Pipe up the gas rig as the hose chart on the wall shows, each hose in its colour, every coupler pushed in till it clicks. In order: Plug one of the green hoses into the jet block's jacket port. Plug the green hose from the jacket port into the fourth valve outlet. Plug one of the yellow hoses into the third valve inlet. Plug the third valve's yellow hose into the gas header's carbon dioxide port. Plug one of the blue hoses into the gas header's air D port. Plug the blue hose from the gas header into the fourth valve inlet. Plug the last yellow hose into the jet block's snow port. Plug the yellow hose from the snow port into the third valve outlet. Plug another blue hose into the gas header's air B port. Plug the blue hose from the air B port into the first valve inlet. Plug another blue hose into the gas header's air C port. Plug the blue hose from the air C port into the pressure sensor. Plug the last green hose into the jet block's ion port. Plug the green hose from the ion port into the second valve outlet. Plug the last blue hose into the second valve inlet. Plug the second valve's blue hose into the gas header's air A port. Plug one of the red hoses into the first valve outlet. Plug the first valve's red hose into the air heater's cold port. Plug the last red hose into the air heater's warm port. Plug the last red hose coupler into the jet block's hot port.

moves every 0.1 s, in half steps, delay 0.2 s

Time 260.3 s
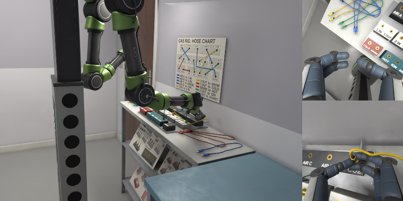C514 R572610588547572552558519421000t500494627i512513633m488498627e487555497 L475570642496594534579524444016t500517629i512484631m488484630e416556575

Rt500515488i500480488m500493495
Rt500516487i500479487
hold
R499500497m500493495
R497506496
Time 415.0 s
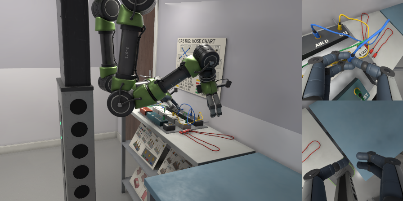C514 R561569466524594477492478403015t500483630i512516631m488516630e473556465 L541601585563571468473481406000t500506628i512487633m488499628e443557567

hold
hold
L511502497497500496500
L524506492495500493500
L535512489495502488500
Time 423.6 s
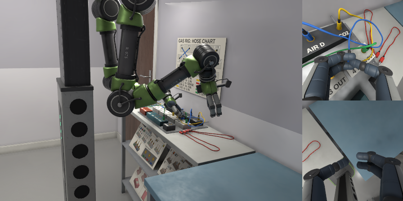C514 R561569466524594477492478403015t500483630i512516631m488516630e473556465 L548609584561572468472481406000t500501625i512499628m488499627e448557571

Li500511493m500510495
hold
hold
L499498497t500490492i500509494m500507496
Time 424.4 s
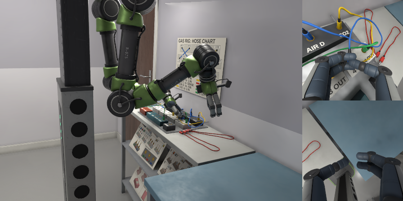C514 R561569466524594477492478403015t500483630i512516631m488516630e473556465 L548609584561572468472481406000t500501624i512498628m488500627e448557571

L494494499m500483503
L493494501m500485502
L494494504m500489502
Lm500493502
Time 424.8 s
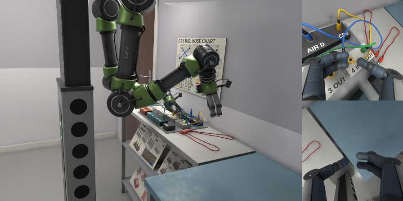C514 R561569466524594477492478403015t500483630i512516631m488516630e473556465 L547608583561572468472481406018t500518629i512483631m488483629e448557570

hold
Lm500499502
Lm500501501
Lm500502501
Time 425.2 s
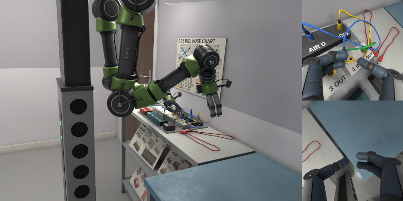C514 R562569466524594477492478403015t500483630i512516631m488516630e473556465 L547608584561572468472481406023t500519629i512482631m488475631e448557570

Lm500503501
L498500499m500503500
Lm500503500
Lm500503500
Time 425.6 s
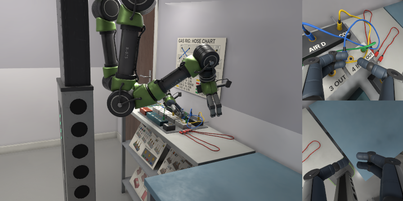C514 R561569466524594477492478403015t500483630i512516631m488516630e473556465 L547608584561572468472481406021t500519629i512482631m488479631e448557570

hold
Lm500502500
hold
L498496499
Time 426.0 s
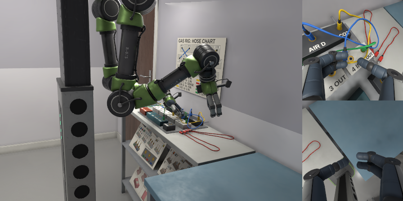C514 R561569466524594477492478403015t500483630i512516631m488516630e473556465 L547608584561572468472481406019t500519629i512482631m488482631e448557570

L497490501
L495484502m500499500
L492478503
L487474504
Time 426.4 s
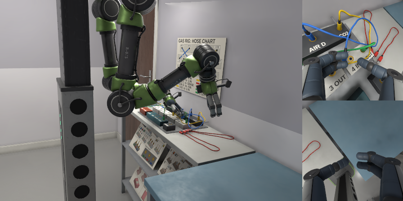C514 R562569466524594477492478403015t500483630i512516631m488516630e473556465 L547607584561572468472481406019t500519629i512482631m488483631e447557570

L483468507
L479466510
L476464512
L473466513
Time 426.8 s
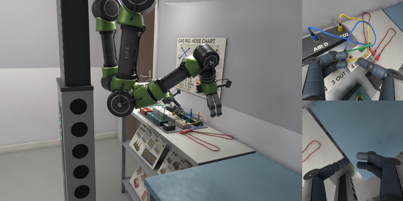C514 R561569466524594477492478403015t500483630i512516631m488516630e473556465 L544602585561572468472481406019t500519630i512482631m488482631e446557569

L471472512
L478480509
hold
hold
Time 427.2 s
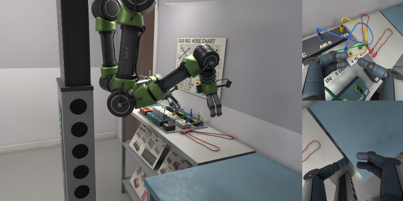C514 R561569466524594477492478403015t500483630i512516631m488516630e473556465 L541598587561572468472481406019t500519630i512482631m488482631e444557568

L497498501
hold
hold
L498498499
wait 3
R498488499513504500500 L493468501504494502500t500498500i500502500m500502500
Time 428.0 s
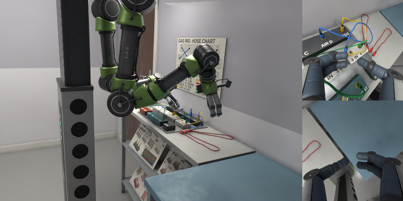C514 R561569466524594477492478403015t500483630i512516631m488516630e473556465 L540597588561572467472481406019t500519630i512482631m488482631e444557568

R498474499527510500500 L485440508506488505500t500497499i500503499m500503499
R502460501543518499500 L465422520512476515500t500499500i500501500m500501500
R504456509551524501500 L444426530516466526500
R512460533546530508500 L430438541519456534500
R522472563535536515500 L424452544519452537500
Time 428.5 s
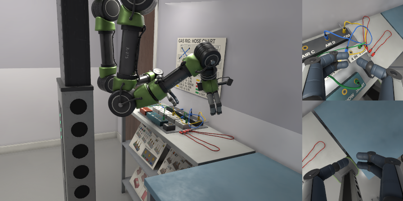C514 R562566467523597487487490401015t500483630i512516631m488516630e474556466 L538590589561575473478483404016t500517629i512484630m488484631e441557566

R533490593517540520500 L422460548518448536500
R540504615503542521500 L424466549518448536500
R542514625495542518500 L421468549516446535500
R542516629491540513500 L423468550515444532500
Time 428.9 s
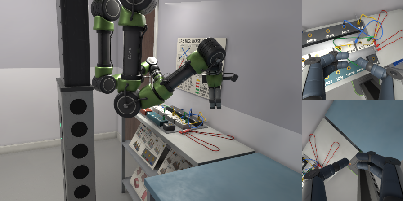C514 R565561475516599504468509406015t500483630i512516631m488516630e480557465 L526581597549587496506492400017t500517629i512484631m488484631e436557561

R542518629493538505500 L422468548514442530500
R542518629494538499500 L424468547513442527500
R541518626497536492500 L424468547512440524500
R538520623499532488500 L424468547511438523500
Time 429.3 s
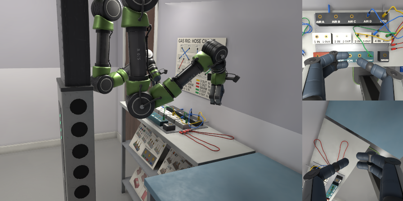C514 R572564496506600498447501415015t500483630i512516631m488516630e490557465 L513576605529594516537504407017t500517629i512484631m488484631e433557558

R532520604503526486500 L424470547510438521500
R524520580502518487500 L426472548509440518500
R514514548503510490500 L436484542510450512500
L448496532510466507500
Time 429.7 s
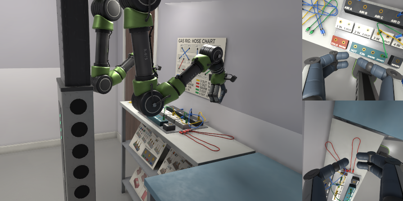C514 R579568517510599495431504428015t500483630i512516631m488516630e497556471 L499571615506595529568518428017t500517629i512484631m488484631e432557556

L466502519509482505500
L480502508505492503500
R499500497
hold
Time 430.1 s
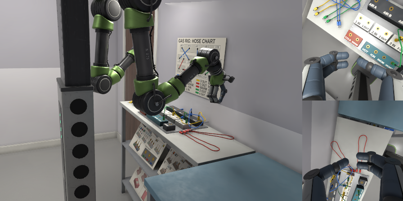C514 R581569522513599495429506430015t500483630i512516631m488516630e497556471 L491570620496594533579523443017t500517629i512484631m488484631e431556554

hold
hold
hold
hold
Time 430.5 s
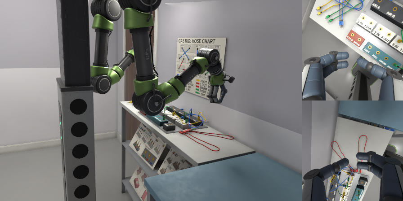C514 R581569522513599495429506430015t500483630i512516631m488516630e497556471 L490570620495594534579524444017t500517629i512484631m488484631e431556554

R499500497 L499498497
R499500497
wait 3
B500506500
B500516500
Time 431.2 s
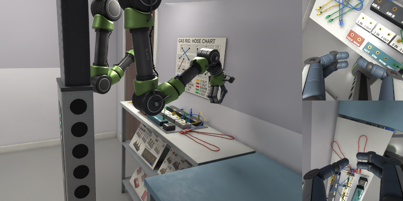C514 R581569522513599495429506430015t500483630i512516631m488516630e497556471 L490570620495594534579524444017t500517629i512484631m488484631e431556554

B500527500
B499538500
B499547500
B499555500
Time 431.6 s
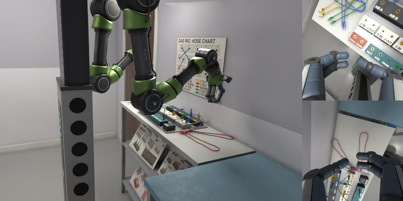C514 R578569527513599496429507430015t500483630i512516631m488516630e494556476 L488569626495594535579525444017t500517629i512484631m488484631e428556559

B499560500
B499564500
B499566500
B499565500
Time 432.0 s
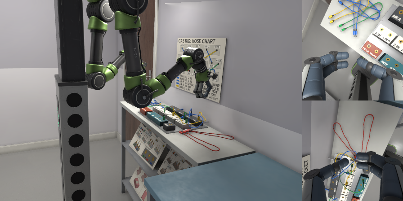C514 R567569549513599495429506430015t500483630i512516631m488516630e485556496 L477570648495594534579524444017t500517629i512484631m488484631e419556579

B499562500
B499557500
B500550500
B500542500
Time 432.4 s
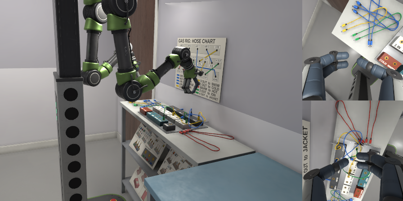C514 R556569574514599495429506430015t500483630i512516631m488516630e473556520 L465570672495594534579524444017t500517629i512484631m488484631e407556603

B500532500
B499521500
hold
hold
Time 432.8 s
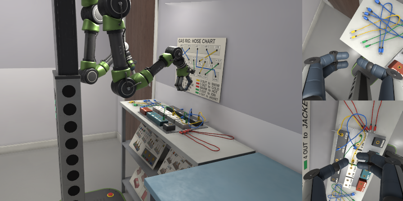C514 R548569590514599495429506430015t500483630i512516631m488516630e465556538 L458570688496594534579524444017t500517629i512484631m488484631e398556621

hold
hold
hold
hold
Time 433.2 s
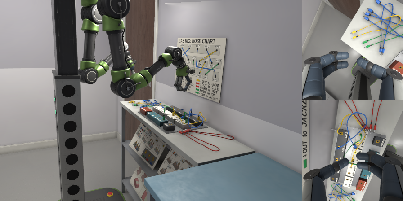C514 R549569588513599496429506430015t500483630i512516631m488516630e464556539 L458569687495594535579525444017t500517629i512484631m488484631e398556621

hold
hold
hold
hold
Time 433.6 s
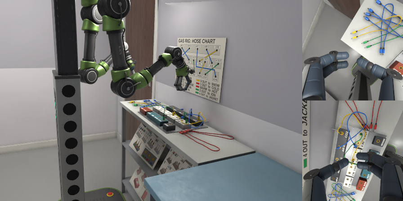C514 R548569589513599495429506430015t500483630i512516631m488516630e464556539 L458570688495594534579524444017t500517629i512484631m488484631e398556621

R499528497503500511500
R500556500507500522500
R500586500512500533500
R503598499516500539500
